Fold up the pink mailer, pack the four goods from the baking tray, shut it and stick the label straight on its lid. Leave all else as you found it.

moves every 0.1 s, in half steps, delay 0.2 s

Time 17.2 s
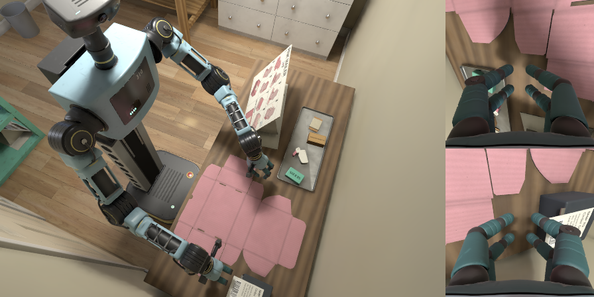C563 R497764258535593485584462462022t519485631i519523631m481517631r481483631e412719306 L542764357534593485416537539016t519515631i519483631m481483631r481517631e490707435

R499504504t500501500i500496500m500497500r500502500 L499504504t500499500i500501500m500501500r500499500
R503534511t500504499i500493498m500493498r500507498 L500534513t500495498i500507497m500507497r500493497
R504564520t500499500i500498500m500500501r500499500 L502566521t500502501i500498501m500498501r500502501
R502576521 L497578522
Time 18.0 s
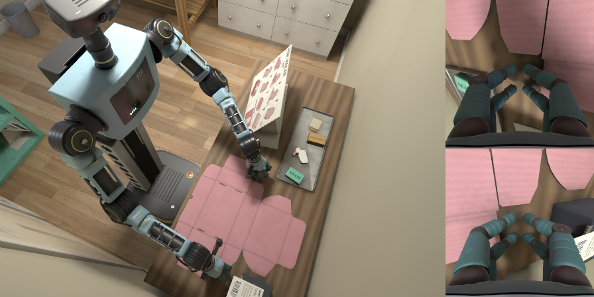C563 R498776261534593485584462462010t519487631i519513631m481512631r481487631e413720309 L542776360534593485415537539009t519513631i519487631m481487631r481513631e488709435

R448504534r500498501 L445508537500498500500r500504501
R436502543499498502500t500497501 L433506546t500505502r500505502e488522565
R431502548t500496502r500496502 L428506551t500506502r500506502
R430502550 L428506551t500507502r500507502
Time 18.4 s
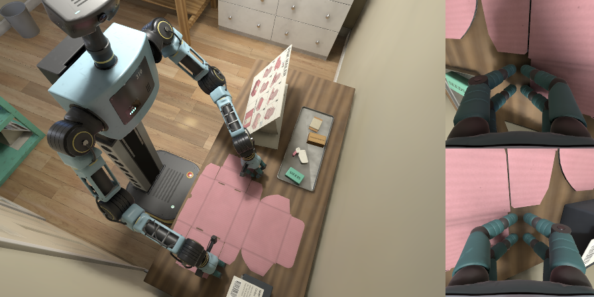C563 R492777265535592484584462462007t519489630i519513631m481513631r481490630e407722311 L536777364534593484416538538005t519509629i519487631m481487631r481509629e486712440

R428504549t500496502r500496502 L426506550t500508503r500508503
R429504547r500496502 L426506550t500508503r500508503
R429504547t500495502r500495502 L426508550t500509503r500509503
R429504547 L426508550r500509503
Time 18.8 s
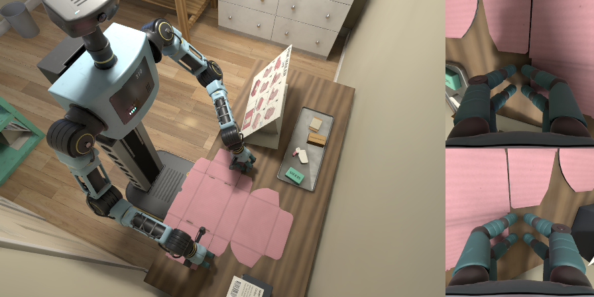C563 R481777272535592484584462463008t519489630i519513631m481513631r481489631e395726315 L525777371535592484416538538007t519510630i519487631m481487631r481510630e484715451

R431504548t500494502r500494502 L428508549502498501500t500509503r500509503
R444504539 L439508542t500510503r500510503
R458504529502498501500t500494502r500494502 L455508532
R479504514t500494502r500493501 L478508518t500510503r500511503
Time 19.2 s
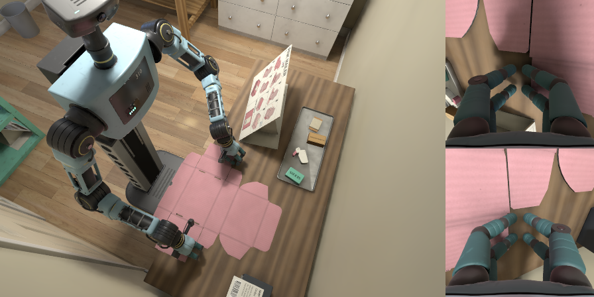C563 R470777280535592484584462462008t519489631i519513631m481513631r481489631e383728320 L514776379535592484416539537007t519511630i519487631m481487631r481511630e480717461

R496496505t500493502 L493500508t500510503
R506462500499500502500 L504466501t500511503e516488501
R509430499r500494502 L506434500r500511503
R506428500t500499500r500499500 L506432500r500505502
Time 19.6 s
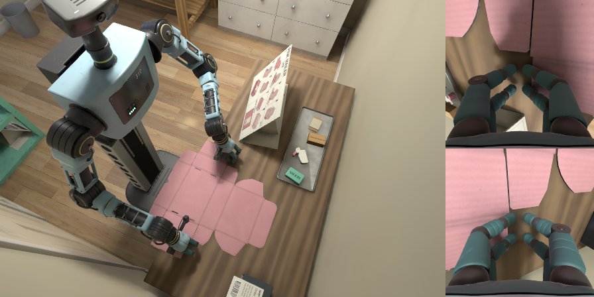C563 R467776282535593485585462463010t519487631i519513631m481513631r481486631e378728322 L510776381535592485415538537009t519513631i519487631m481487631r481513631e478717465

R502452501t500504499r500503500 L502454501t500495499r500496499
Rr500504499 Lt500492498r500493498
Rt500503499 Lr500493498
Lt500496499
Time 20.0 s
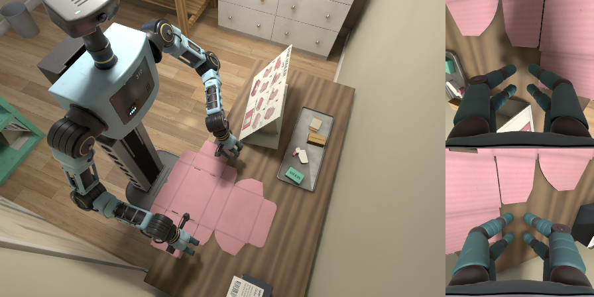C563 R468767282534593485585462463012t519484632i519513631m481513631r481484632e380727320 L511767381535593485415538537015t519519633i519487631m481487631r481519633e481715465

hold
Rr500501500
R497498501 L497498501
R497490501e503490503 L497488501e500488500
R497474501e503476503 L499474502e500474500
R499462502e503464503 L499462502e500462500
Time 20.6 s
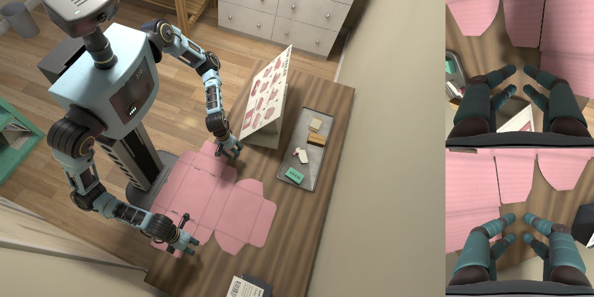C563 R468767282534593485585462463010t519487631i519513631m481513631r481486631e380727320 L511767381535593485415538537010t519513631i519487631m481487631r481513631e481715465

R499462502e502462501 L499462502e501462498
Re502474501
R497488501
hold
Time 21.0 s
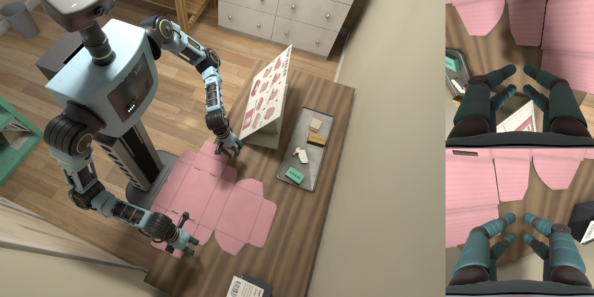C563 R468762282534593485585462463010t519487631i519513631m481513631r481487631e380723320 L512762381535593485415538537010t519513631i519487631m481487631r481513631e481710465

hold
R471504547508498509500 L505492489484476524500t500506500i500494500m500494500r500505500
R443512595515498519500 L511486478471450547500t500518500i500482500m500482500r500517500
R423518635521498527500 L520482470458430567500r500517500
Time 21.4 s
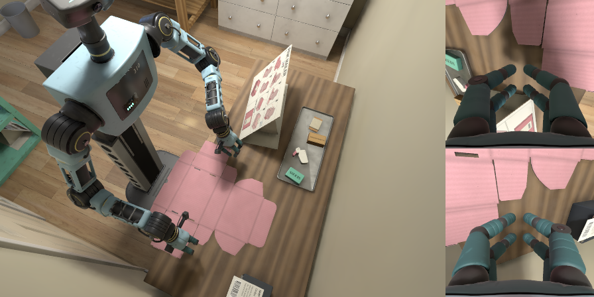C563 R468761282534593485585462463010t519487631i519513631m481513631r481487631e380721321 L512761381535593485415538537010t519513631i519487631m481487631r481513631e481709465

R416520650524498530500 L522484469454422574500
R417520654524498530500 L526488470454422576500
R418522657526498531500 L530492472454420576500
R419522659526498531500 L532498472454420576500
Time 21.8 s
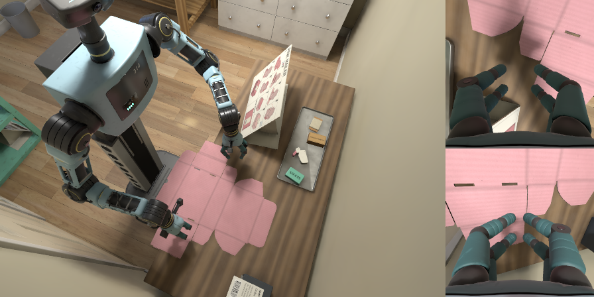C563 R458763299524597494589476461010t519487631i519513631m481513631r481487631e373721327 L513759377512596475401513503042t519530631i519471631m481471631r481529631e480710462

R421524660525498533500 L534500473452420575500
R421524660525498533500 L533506475452420573500
R425522653524498530500 L532508478455424570500
R447514611518500522500 L521508486468444551500
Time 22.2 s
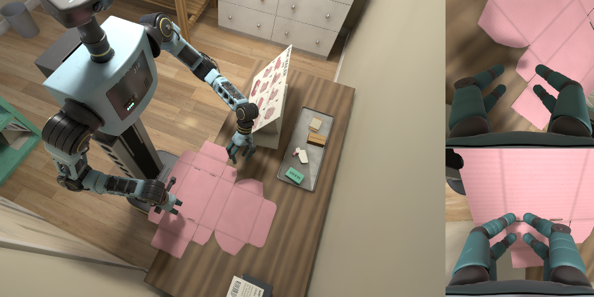C563 R445767324507599507591496460010t519487631i519513631m481513631r481487631e366720336 L518758371488586451413467463046t519531631i519469631m481469631r481531631e477714458

R470508564
R486502525506500506500 L503502497
hold
R497500501
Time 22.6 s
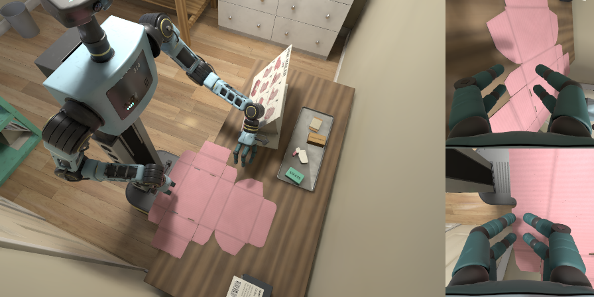C563 R436769344494598517591512461010t519487631i519513631m481513631r481487631e363719344 L522759368483569430445434448046t519531631i519469631m481469631r481531631e472716455

L497500501500500500500
hold
hold
hold
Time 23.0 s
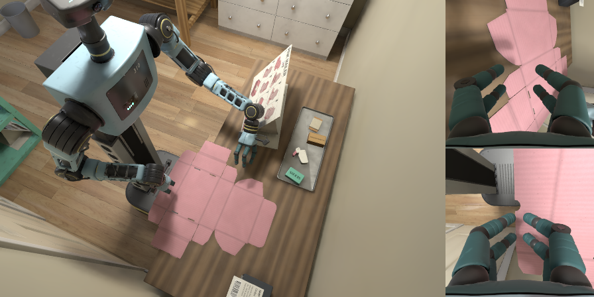C563 R435770345493598518591514461010t519487631i519513631m481513631r481487631e363719344 L522759368484569429447433448046t519531631i519469631m481469631r481531631e472717455

L498498499
R498502499 L499498497
hold
hold
hold
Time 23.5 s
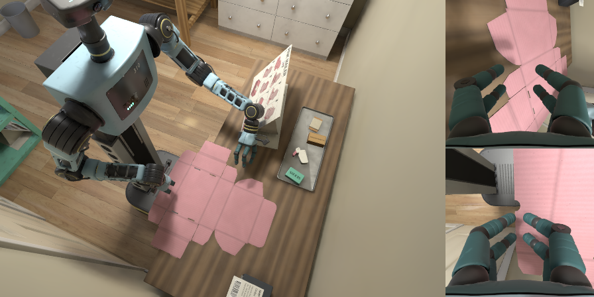C563 R435770345493598518591514461010t519487631i519513631m481513631r481487631e363719344 L522759368483569429447433448046t519531631i519469631m481469631r481531631e472717455

hold
R497522497
R493542496
R493556496
R494556498
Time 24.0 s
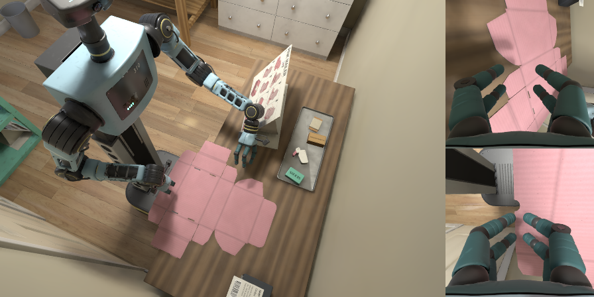C563 R435771344493598518591514461010t519487631i519513631m481513631r481487631e363719344 L522759367483569429447433448046t519531631i519469631m481469631r481531631e472717455

R498552499
R500548500
R503544497
R505540497
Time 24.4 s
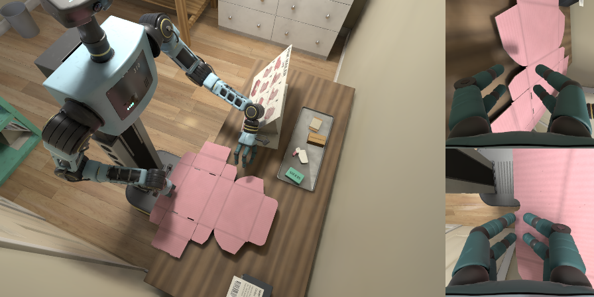C563 R434780344493598519591514461010t519487631i519513631m481512631r481487631e363719343 L522759367483569429447433448046t519531631i519469631m481469631r481531631e472717455

R505528497m500501501
R503516499 L495500494t500496500i500504500m500504500r500496500
L482500465493504502500t500494499i500509499m500509499r500491499
Rm500501500 L466500429486506506500t500497500i500503500m500503500r500497500
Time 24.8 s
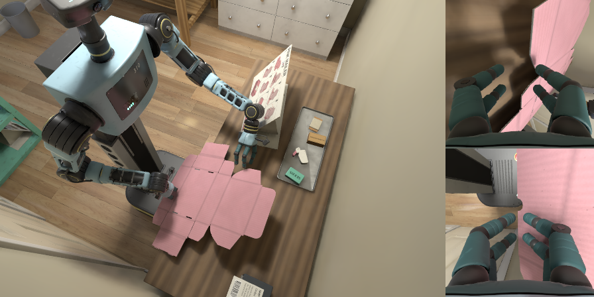C563 R435787344493598519591514461010t519487631i519513631m481512631r481487631e364719343 L522759367483569429447433448045t519531631i519469631m481469631r481531631e472717455

L455500400479510508500t500493499i500510498m500510498r500490498
L452502393478510510500t500501500i500499500m500499500r500501500
Rm500502500 L464500422483508507500r500502500
L478500457
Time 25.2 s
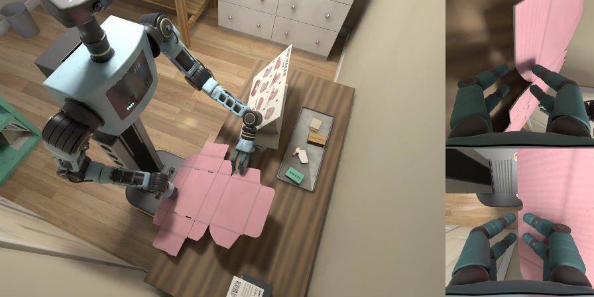C563 R435787344493598518591514461010t519487631i519513631m481512631r481487631e365720343 L518759356478563425447428455031t519524631i519477630m481477630r481523630e472717449

hold
Lt500496500i500504500m500504500r500496500
Rm500503501
Lt500496500
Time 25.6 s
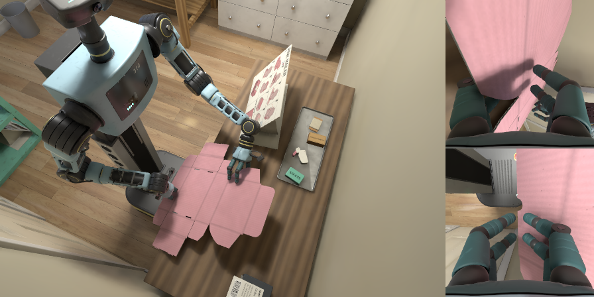C563 R435787343493598518591514461010t519487631i519513631m481512630r481487631e365720343 L514759349475558422448424461037t519527631i519474631m481474631r481526631e471717442

Lt500496500i500504500m500504500r500496500
Rm500502501 Lt500496500r500496500
Lt500496500i500504500m500504500r500496500
Lt500496500r500496500
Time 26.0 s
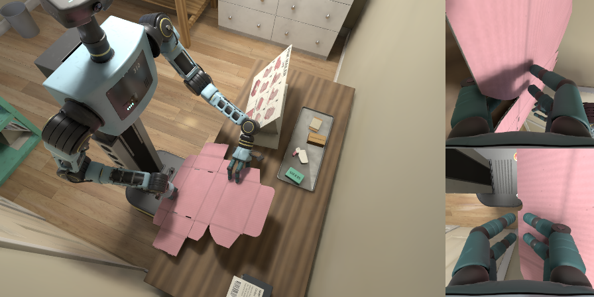C563 R435787343493598518591514461010t519487631i519513631m481513631r481487631e365720343 L514759349475558422448424461026t519521631i519479630m481479630r481521631e471717442

Lt500496500i500503500m500504500r500496500
Rm500502502 Lt500501500i500504500r500496500
Li500498501m500503501r500496501
Lm500503501r500496501
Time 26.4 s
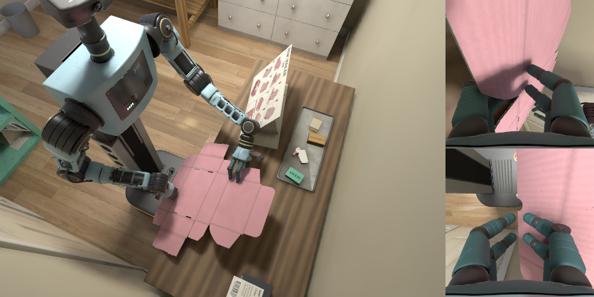C563 R435787343493598518591514461010t519487631i519513631m481513631r481487631e365720343 L514759349475558422448424461019t519518631i519482630m481483630r481516631e471717442

Rm500503501 L498498499m500504500r500496500
Li500499500m500505500r500500499
Rm500503500 Lm500505500r500501499
Lm500505500
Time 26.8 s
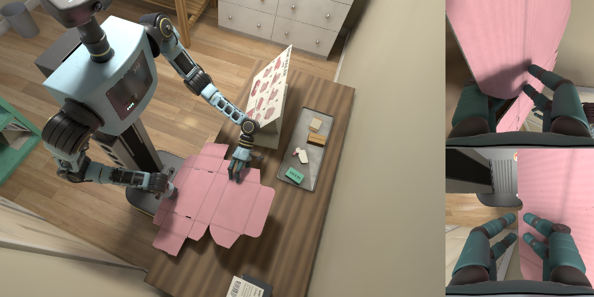C563 R435787343493598518591514461010t519487631i519513631m481513632r481487631e365720343 L514759349475558422448424461023t519520631i519481631m481487631r481513632e471717442

Lm500505500
Lm500505500
Lt500495499i500507498m500506497r500494498
Lt500485494i500523490m500520488r500479490
